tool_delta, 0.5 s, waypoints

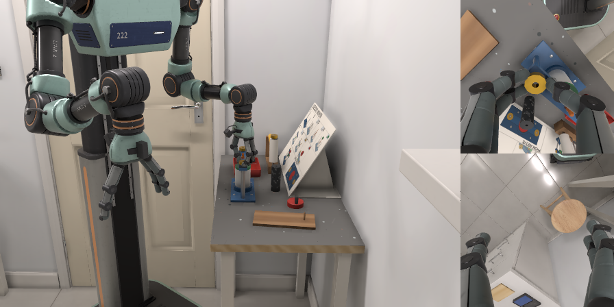R -197 379 772, 0 100 0, 64 0 77, 126, tips 0 -75 146, 12 74 147, -12 74 147. L 43 518 1360, 0 100 0, -65 0 76, 21, tips 0 19 145, 12 -18 146, -12 -19 146. Base. Camera 672, 0 34 94, 100 0 0

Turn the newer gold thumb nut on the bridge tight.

R500500500 L498499500500500628485t500486495i500509497m500511497 B500500500
